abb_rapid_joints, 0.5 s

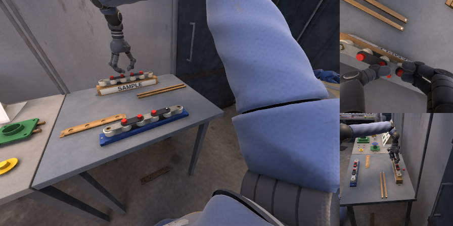R joints 130 13 -128 74 -75 44 31, 900 -98 128, 2 3 -100, -39 92 2, 22, tips 0 -23 159, 15 22 160, -15 22 160. Torso joints 408. Base. Camera 133 -40 383, 69 -33 -64, -43 -90 0
MoveAbsJ [130.3,13.4,-127.5,73.7,-74.7,44.2,30.9], vmax, fine, tool0;
g_MoveTo 22.5;
Set_thumb [0.0,-23.1,158.9];
Set_index [15.2,21.8,160.4];
Set_middle [-15.2,21.9,160.2];
Set_torso [407.8];
Set_base [0.0,0.0,0.0];

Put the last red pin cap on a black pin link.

MoveAbsJ [121.3,5.1,-131.8,54.0,-75.2,45.6,38.0], vmax, fine, tool0;
g_MoveTo 22.9;
Set_thumb [0.0,-23.3,159.0];
Set_index [15.2,22.2,160.4];
Set_middle [-15.2,22.0,160.1];
Set_base [0.0,0.1,0.0];
